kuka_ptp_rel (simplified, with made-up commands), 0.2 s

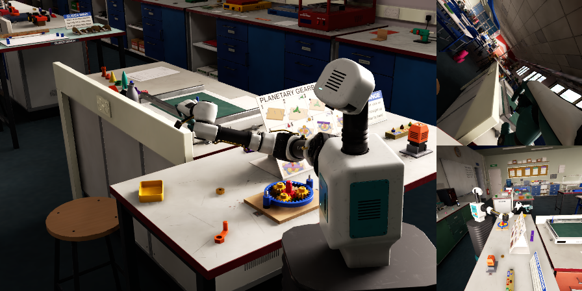R joints 19 68 90 1 -74 52, 446 -729 199, 7 -61 -79, 50 -66 56, 29, tips 16 17 107, 16 77 108, 7 44 74, -10 40 66, -21 39 60. Torso joints 315. Base. Camera 398 1182 885, -4 -92 -38, -100 5 -3

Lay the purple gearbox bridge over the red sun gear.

PTP_REL {A1 -1.16, A2 0.18, A3 -4.30, A4 0.08, A5 -2.31, A6 -1.41}
GRIP(28.7)
